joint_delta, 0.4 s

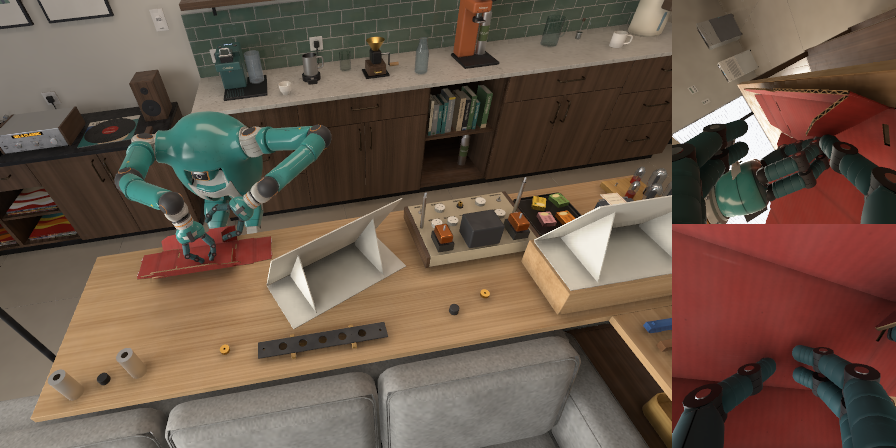R joints 131 20 -74 48 96 -85 -60, 621 116 892, 11 19 -98, -45 88 12, 15, tips 0 -16 145, 12 16 147, -12 16 147. L joints 122 98 -90 113 -29 36 89, 533 156 948, 27 -82 -50, 36 57 -74, 68, tips 0 43 145, 12 -42 146, -12 -42 146. Torso joints 324. Base. Camera 1511 638 1854, -73 -5 -68, 0 100 -7

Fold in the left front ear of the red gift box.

R491510502520501503509509t500491504i500501500m500500500 L505520506495500529501496t500497500i500503500m500503500 B500500500
